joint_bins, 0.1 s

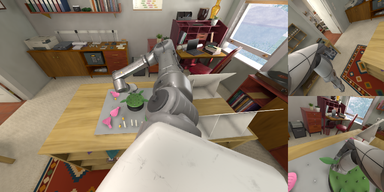R joints 47 87 -73 106 -131 89 -14, 462 -587 121, 32 -20 -93, -48 -88 2, 4, tips 16 36 134, 17 63 136, 7 49 67, -11 47 60. L joints 78 65 -45 129 73 -99 76, 587 192 483, 0 0 -100, -100 0 0, 104, tips 9 10 133, 25 -112 135, 6 -113 135, -11 -113 131. Torso joints 837. Base. Head -65 45. Camera 90 -75 698, 30 -64 -71, -90 -43 0

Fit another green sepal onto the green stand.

128 128 128 128 128 128 128 0 128 128 128 128 128 128 128 128 128 128 128 128 128 128 128 128 128 128 128 255 128 128 128 128 128 128 128 128 128 128 128 128 128 128 128 128 128 128
